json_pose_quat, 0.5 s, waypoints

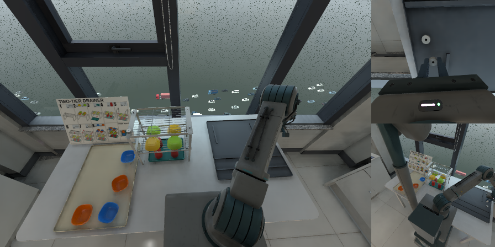R 509 -418 48, 4 1 -100, -6 100 1, 21. Base. Camera 3 145 790, 66 -4 -75, -6 -100 0
{"arm": {"position": [0.509, -0.418, 0.048], "rotation": [0.018, -0.030, 0.999, 0.005], "gripper": 0.021}, "base": [0.000, 0.000, 0.000]}

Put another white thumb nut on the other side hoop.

{"arm": {"position": [0.515, -0.306, 0.129], "rotation": [0.154, -0.337, 0.928, 0.015], "gripper": 0.000}}
